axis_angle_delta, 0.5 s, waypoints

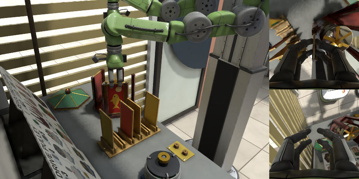R 417 -388 288, 0 1 -100, 11 99 0, 15, tips 18 -16 147, 18 16 147, -18 16 147, -18 -15 147. L 545 -73 176, 1 0 -100, -29 -96 0, 0, tips 18 7 146, 18 -8 146, -18 -7 146, -18 7 146. Base. Camera 841 677 610, -40 -77 -50, -89 46 1

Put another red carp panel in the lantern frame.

right position: 0.0 0.0 0.0; gripper: 1.5; index: 0.0 -0.1 0.0; middle: 0.0 0.1 -0.1; ring: 0.0 0.0 0.0
left position: 0.0 0.0 -0.2; rotation: -0.49 -0.84 -0.23 0.2; thumb: 0.0 0.1 0.0; index: 0.0 0.0 0.0; middle: 0.0 0.0 0.0; ring: 0.0 0.0 0.0
base: 0.0 0.0 0.0
